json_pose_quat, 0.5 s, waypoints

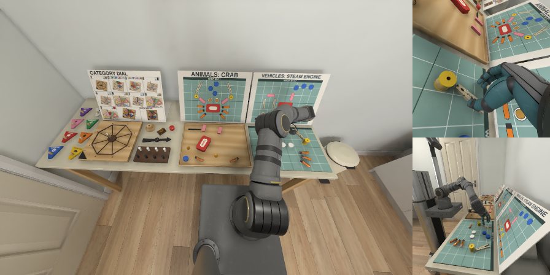R 515 -181 43, 0 0 -100, 47 88 0, 37, tips 12 15 104, 17 64 105, 3 64 105. Base. Camera 11 161 699, 56 2 -83, 4 -100 0
{"arm": {"position": [0.515, -0.181, 0.043], "rotation": [0.000, 0.245, 0.970, 0.000], "gripper": 0.037, "thumb": [0.012, 0.015, 0.104], "index": [0.017, 0.064, 0.105], "middle": [0.003, 0.064, 0.105]}, "base": [0.000, 0.000, 0.000]}

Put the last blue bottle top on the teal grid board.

{"arm": {"position": [0.494, -0.077, 0.087], "rotation": [-0.001, 0.378, 0.926, -0.001], "gripper": 0.039, "thumb": [0.012, 0.014, 0.104], "index": [0.017, 0.066, 0.105], "middle": [0.003, 0.066, 0.105]}}
